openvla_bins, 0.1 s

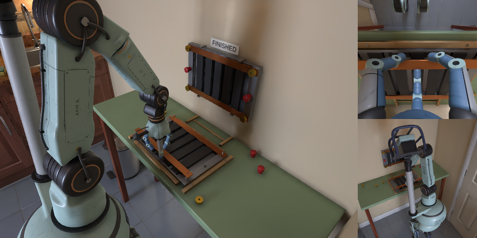R -74 118 894, 3 80 60, -16 -59 79, 44, tips 0 -36 146, 30 16 146, -17 10 147. Base. Camera 677, -2 -80 -59

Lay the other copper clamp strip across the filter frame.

127 130 128 128 128 128 53 128 128 128 128 128 128 128 128 128 128 128 128
